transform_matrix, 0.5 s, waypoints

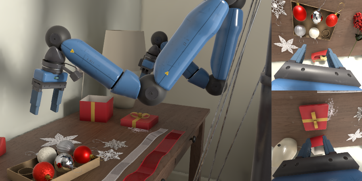R 448 -179 190, 33 2 -94, -7 100 0, 40. L 570 393 200, 19 7 -98, 24 96 12, 69. Camera -16 1193 468, 33 -92 -21, -94 -34 3
right matrix: -0.940 -0.070 0.335 0.448 -0.065 0.998 0.025 -0.179 -0.336 0.001 -0.942 0.190; gripper: 0.040
left matrix: -0.950 0.244 0.194 0.570 0.262 0.963 0.071 0.393 -0.169 0.118 -0.979 0.200; gripper: 0.069

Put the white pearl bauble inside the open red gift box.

right matrix: -0.940 -0.070 0.334 0.448 -0.065 0.998 0.025 -0.179 -0.335 0.001 -0.942 0.098
left matrix: -0.961 0.252 0.116 0.569 0.258 0.965 0.041 0.393 -0.102 0.070 -0.992 0.082
